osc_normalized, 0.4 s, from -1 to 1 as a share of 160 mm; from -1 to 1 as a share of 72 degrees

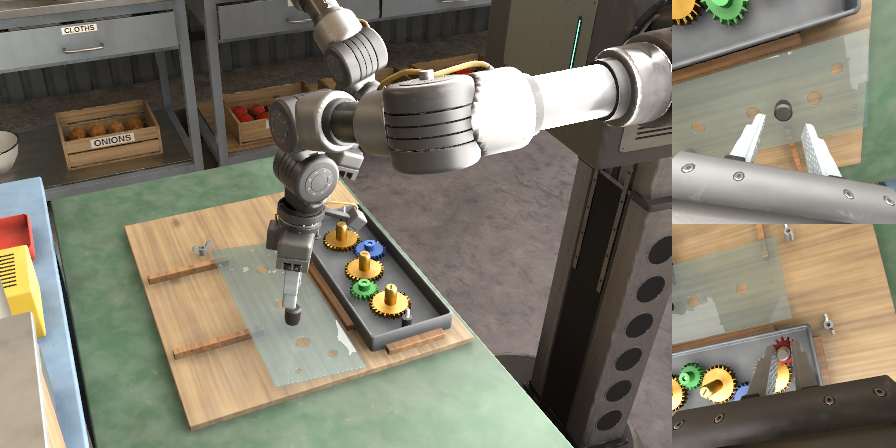R 458 -154 104, 42 4 -90, 9 -100 0, 19. L 565 67 89, 13 1 -99, 39 92 6, 46. Base. Camera 772 912 791, -26 -79 -56, -95 31 0

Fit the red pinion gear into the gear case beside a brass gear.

[-0.021, -0.005, -0.003, 0.000, 0.000, 0.000, 0.99, 0.000, 0.000, 0.000, 0.000, 0.000, 0.000, 0.16, 0.000, 0.000, 0.000]
